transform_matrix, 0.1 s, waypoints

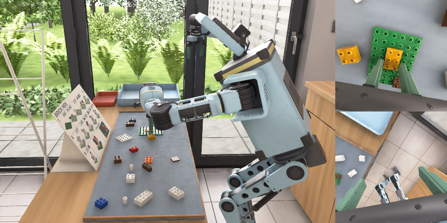R 459 -320 1111, 0 0 -100, -38 -93 0, 110. L 553 126 800, -1 0 -100, 44 -90 -1, 33. Base. Camera -80 1413 1446, 36 -86 -36, -92 -39 0
right matrix: 0.926 -0.377 -0.004 0.459 -0.377 -0.926 0.001 -0.320 -0.003 0.001 -1.000 1.111; gripper: 0.110
left matrix: 0.899 0.437 -0.010 0.553 0.437 -0.899 0.004 0.126 -0.007 -0.008 -1.000 0.800; gripper: 0.033
base: 0.000 0.000 0.000

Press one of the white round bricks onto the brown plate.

right matrix: 0.929 -0.369 0.000 0.459 -0.369 -0.929 0.006 -0.320 -0.002 -0.006 -1.000 1.110
left matrix: 0.900 0.435 0.001 0.546 0.435 -0.900 -0.001 0.155 0.000 0.002 -1.000 0.829; gripper: 0.027
